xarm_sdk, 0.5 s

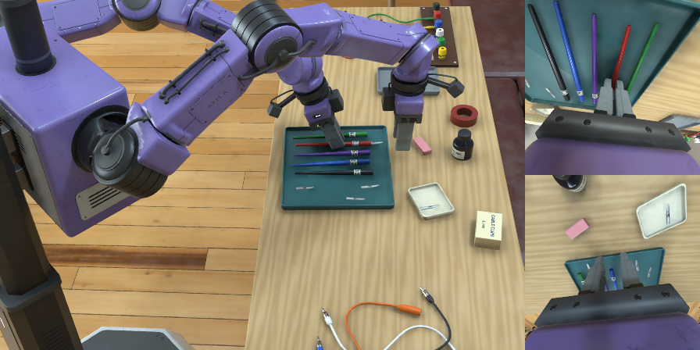R 604 -345 80, -3 2 -100, -66 -75 0, 30. L 558 -206 21, 26 -25 -93, 69 72 0, 8. Camera -335 -1138 1074, 45 60 -66, 77 -64 -6
right.set_servo_cartesian([603.9, -345.1, 80.4, 179.8, 2.3, -41.1])
right.set_gripper_position(267)
left.set_servo_cartesian([558.5, -206.2, 20.9, -179.9, 20.9, 136.2])
left.set_gripper_position(70)

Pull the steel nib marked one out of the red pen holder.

right.set_servo_cartesian([623.2, -268.4, 76.7, 179.8, 1.6, -43.6])
left.set_servo_cartesian([557.8, -206.7, 39.0, -179.9, 21.1, 136.2])
left.set_gripper_position(0)
